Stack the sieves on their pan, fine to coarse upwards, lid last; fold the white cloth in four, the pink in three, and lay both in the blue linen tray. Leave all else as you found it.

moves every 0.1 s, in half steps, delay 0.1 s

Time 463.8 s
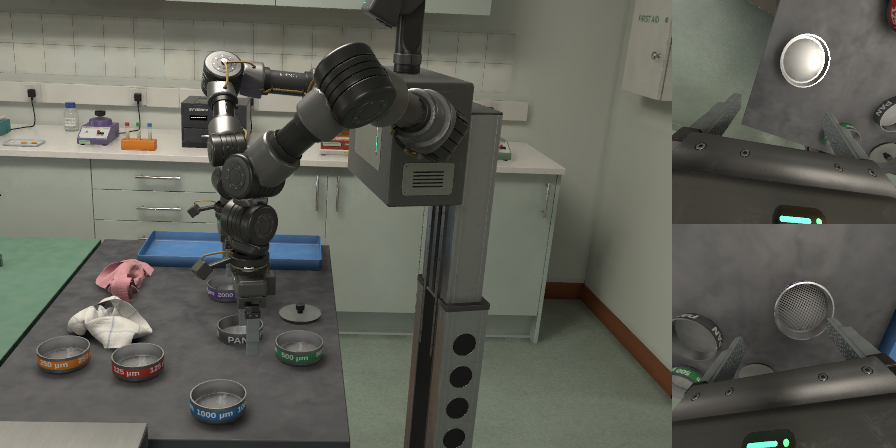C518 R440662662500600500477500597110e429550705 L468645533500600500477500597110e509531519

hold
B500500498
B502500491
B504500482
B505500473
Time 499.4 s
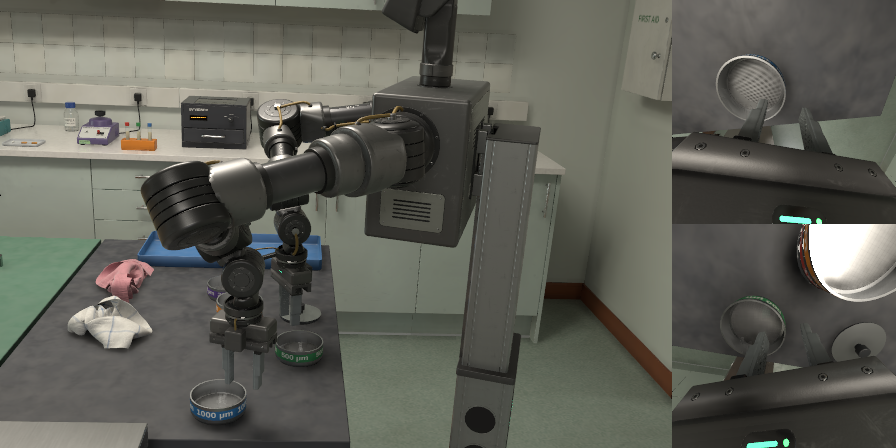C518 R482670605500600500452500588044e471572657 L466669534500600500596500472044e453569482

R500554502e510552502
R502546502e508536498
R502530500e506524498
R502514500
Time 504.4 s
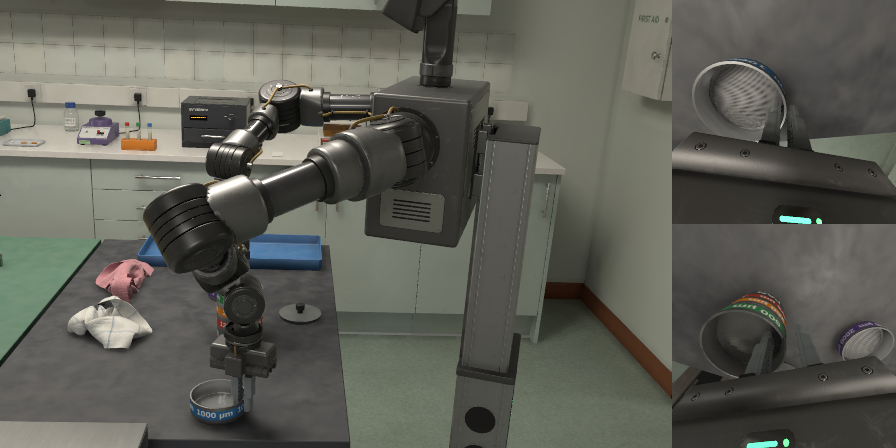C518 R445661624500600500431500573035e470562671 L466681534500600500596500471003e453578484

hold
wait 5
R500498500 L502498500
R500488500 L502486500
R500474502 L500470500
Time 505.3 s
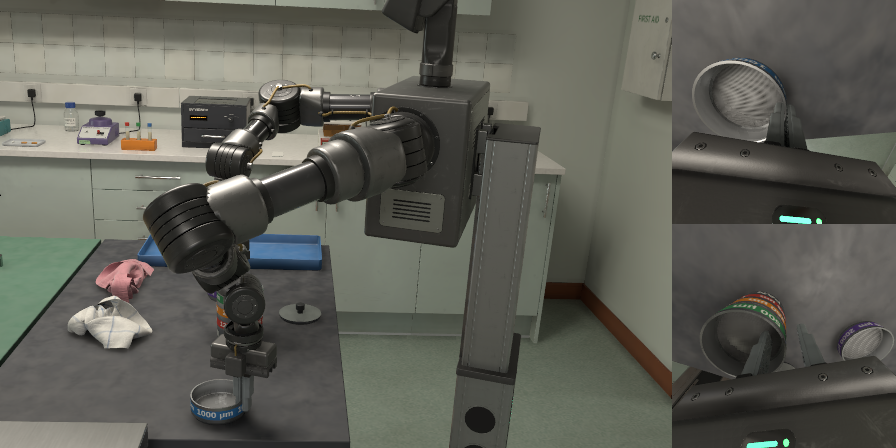C518 R445660624500600500431500573035e470561671 L466680534500600500596500471002e453577483

R500454504 L500446504500500498500e490458500
R500438508500500500508 L502422512500500496500
R495444528 L503410534500500492500
R488460550e507462538 L502410556498500488500
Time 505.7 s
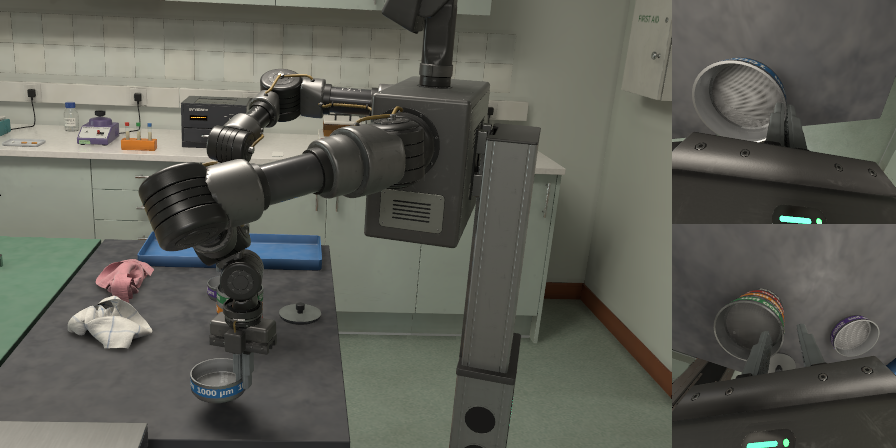C518 R444649626499600500431499572044e470554675 L466665537504600501596497472002e450567485

R479482575 L501416572496500490500
R472498595 L499420582496500496500
R472514601 L499434592496500500500
R472526599 L498448598
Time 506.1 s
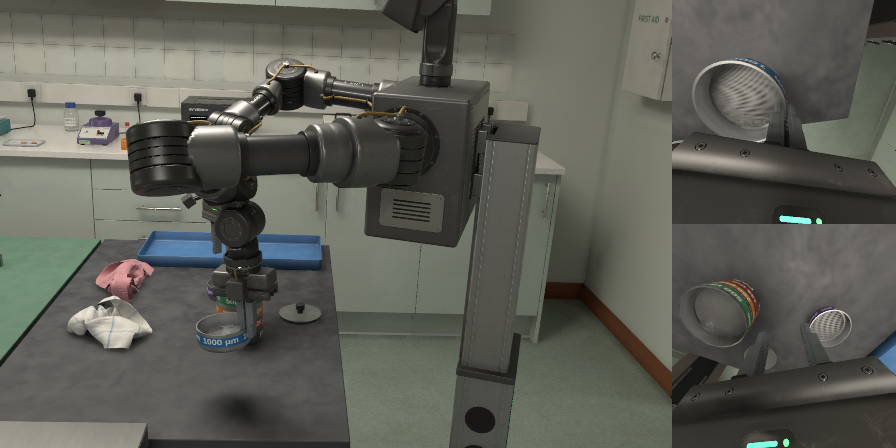C518 R439648645500600500431500572043e473551688 L466648554508600498596492472002e439554506

R475538593 L498470604498500502500e463462629
R477548587 L498486608498500504500
R475556585e509530532 L498496612500500504500
R477558583500500500500 L496500612502500504500
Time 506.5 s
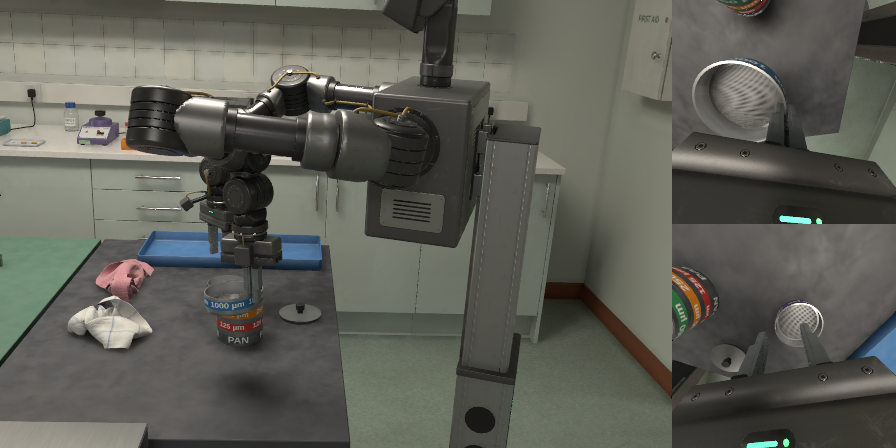C518 R434658664500600500431500572043e475557698 L466644578506600496596494472002e433549535

R479554575 L496502612504502506500
R482546561 L498502610504502506500
R488532544 L498500602504500506500
R493518526 L499500588504500506500e513498579
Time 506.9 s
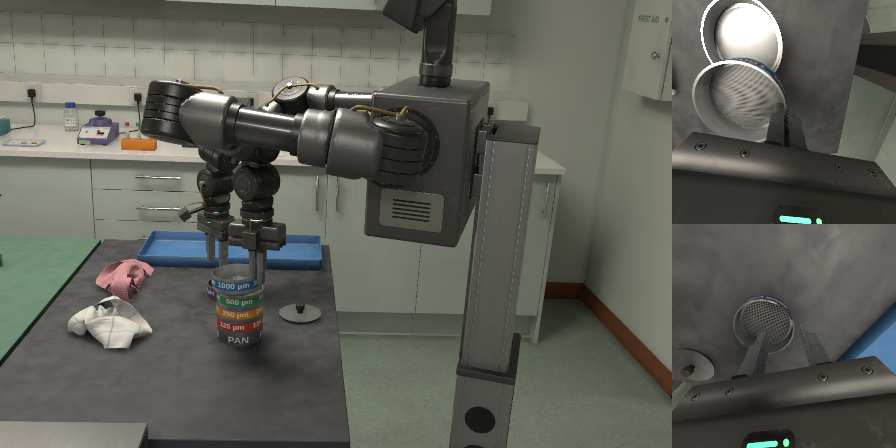C518 R430668678500600500431500572043e477564701 L465645602502600498596498472002e434550557

R498508512 L498500562504500504500e510498550
L499500536504500502500e505500524
L499500516e504500512
hold
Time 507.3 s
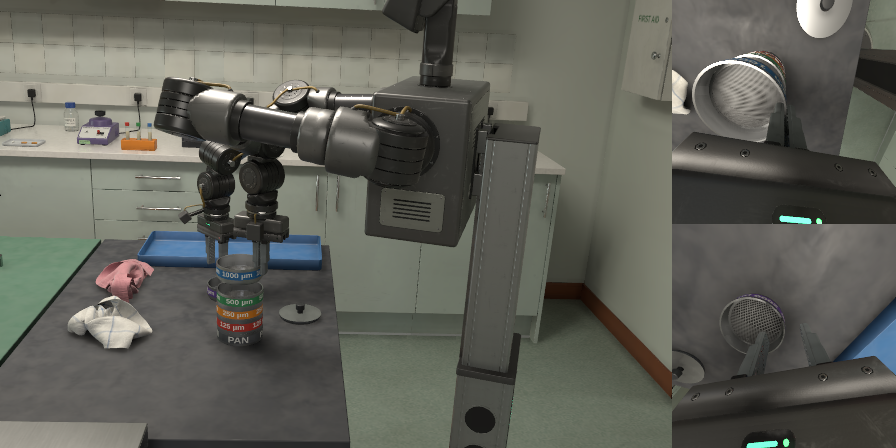C518 R429669680500600500431500572043e477565701 L465645611500600500596500472002e436550565

hold
hold
R500510500 L502508500
R500524500 L502518498
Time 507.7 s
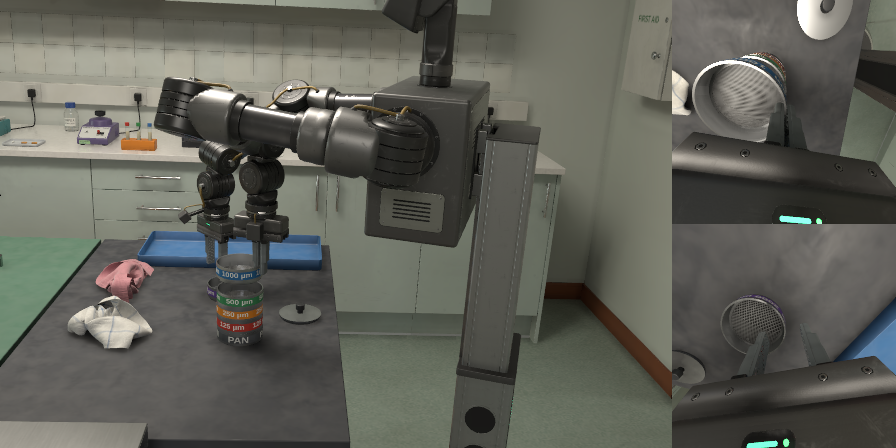C518 R429670680500600500431500572043e477566701 L465646611500600500596500472002e436550565

R500542498 L502526498
R500554498 L500528498
R500546500 L500526500
R500530502e502532494 L500520500
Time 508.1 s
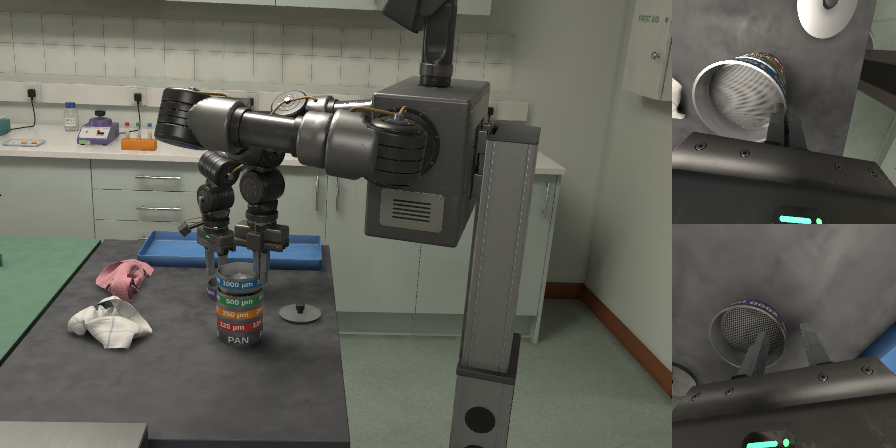C518 R429679680500600500431500572043e476574698 L465652611500600500596500472002e436555566

R500514500 L502510500
hold
hold
R502500500500500500460 L500500500500500500533
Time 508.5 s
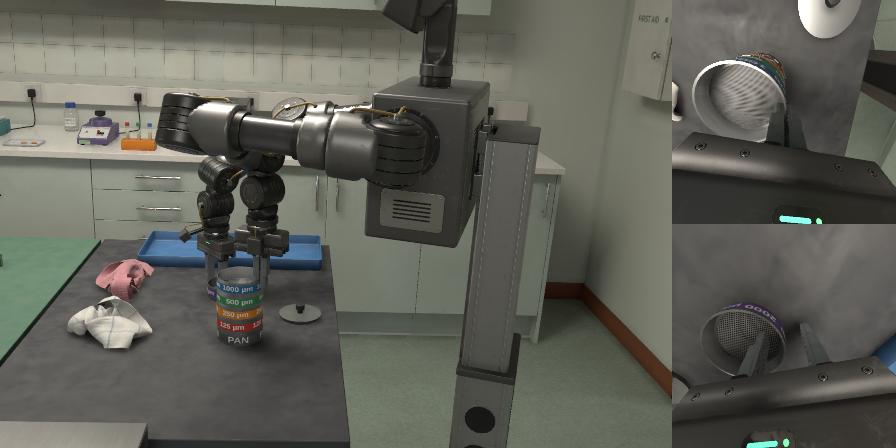C518 R429681680500600500431500572043e477576698 L466653611500600500596500472002e436557566

R500500500500500500460
R500500500500500500462
hold
hold
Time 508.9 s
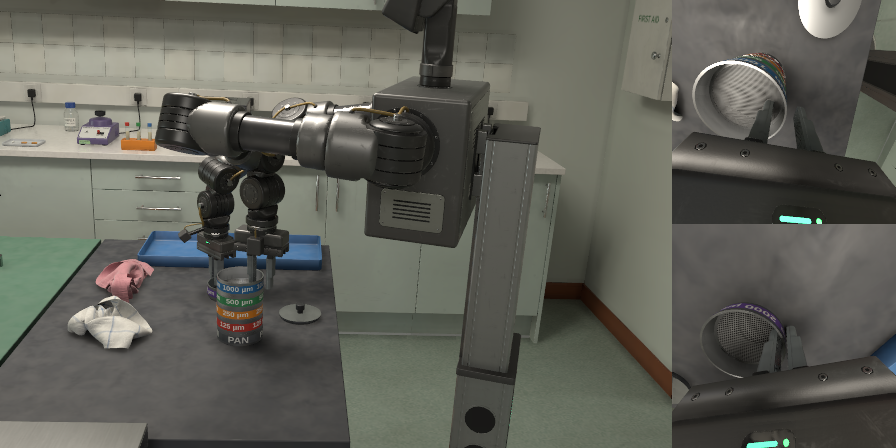C518 R429681680500600500431500572002e477576698 L465653611500600500596500472035e436557566

hold
hold
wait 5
R500498500
R500488500 L500490500
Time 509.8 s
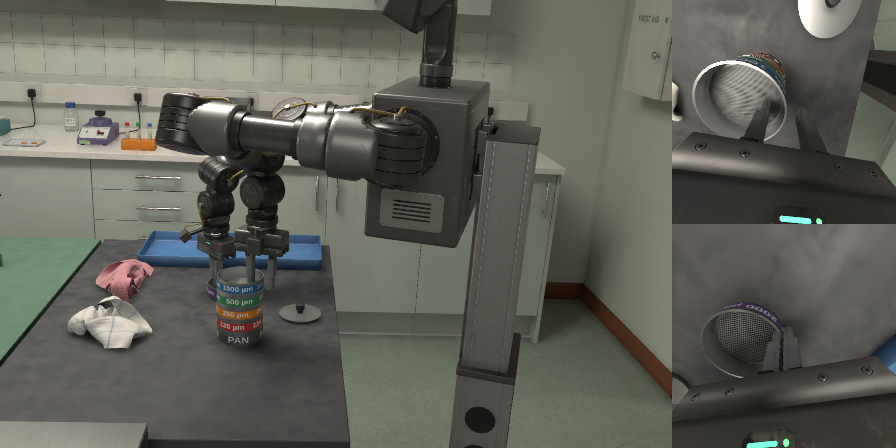C518 R429681680500600500431500572002e477576698 L465653611500600500596500472035e436557566

R500476500 L500474498
R502454498 L500448496
R502430496 L498428492500498500508
R504412488 L493416474500496500500e501426462
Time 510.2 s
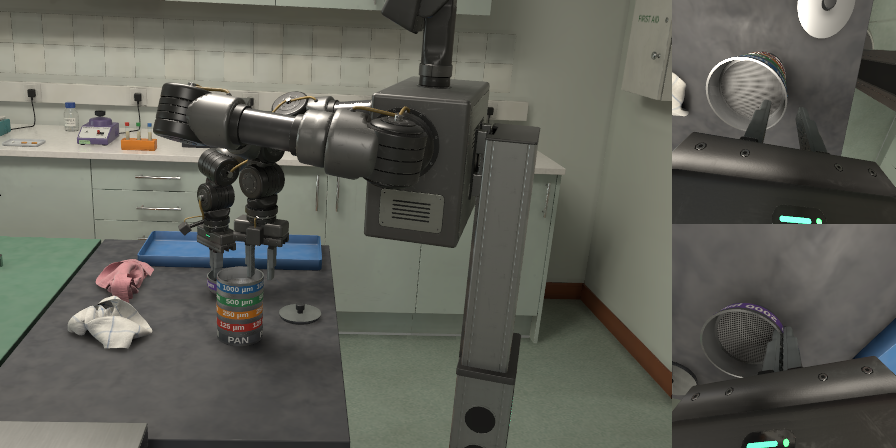C518 R429674680500600500431500573002e477572700 L465645611500600500596500472035e436552565

R507404476 L484416451500492500500e500420436
R509402464 L476420435500490500500e509408422
R512406456 L475426425500490500500e513414410
R516412451 L473432419500490500500e516436401
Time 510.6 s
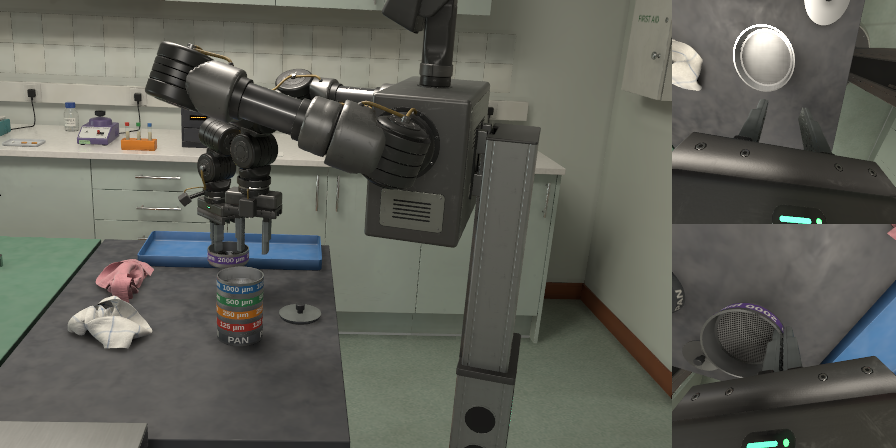C518 R431651673499600500431500572002e478555703 L460625598499600500598501478043e437530547

R518418443 L471440419498488498500
R521438429 L467460413498488498500
R523458415 L466478403500488500500
R525482407e484486447 L464500399500488500500
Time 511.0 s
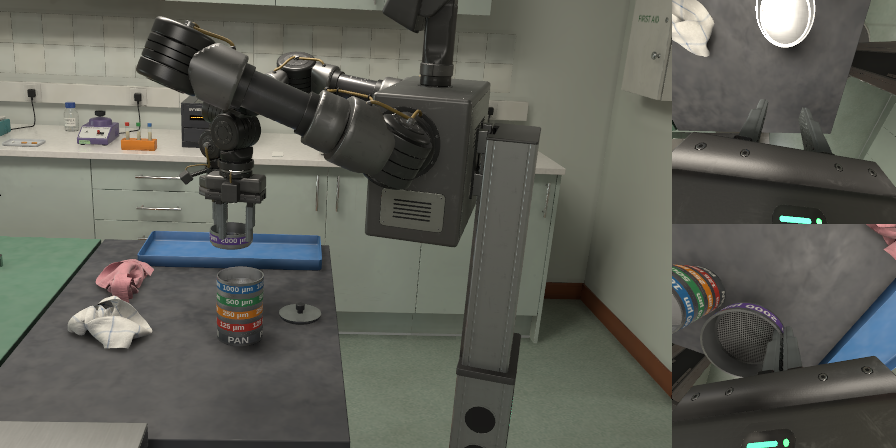C518 R436637658500600500431500573002e476546698 L453616578500600500599500487043e441524522

R526496401e482492439 L464516401500488500500
R528502399e484486433 L467520411498490500500
R530502403e487486431 L473518425498492500500
R527500417 L482512449498494502500
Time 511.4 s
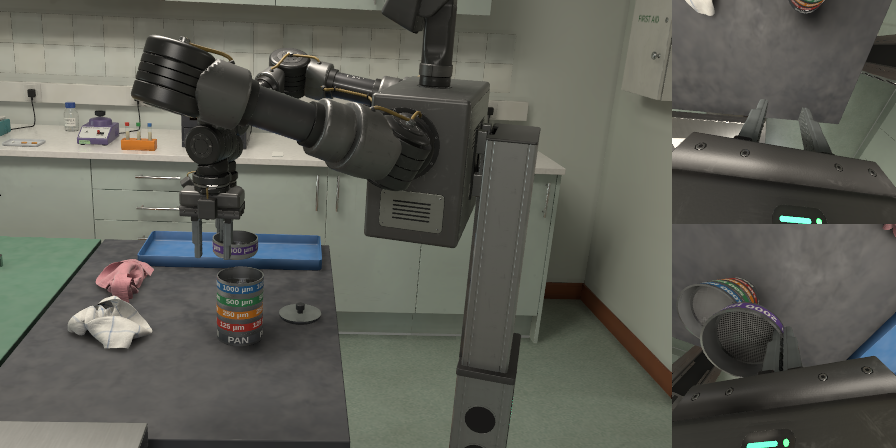C518 R441637636500600500431500573002e473544683 L446619559501600500600499495043e445530502

R523500429 L489508468498496502500
R516500451 L494502488
R509500470 L498500498500500500500
R504500488
